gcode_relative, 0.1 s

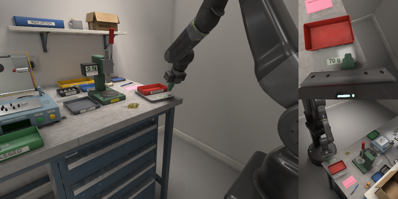R 657 -236 57, 45 -13 -89, -28 -96 0, 0. Camera 105 428 324, 69 -63 -37, -67 -74 2

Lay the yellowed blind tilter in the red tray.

G91 G1 X-0.4 Y6.1 Z2.9 A0.1 B0.1 C1.5 S0.0
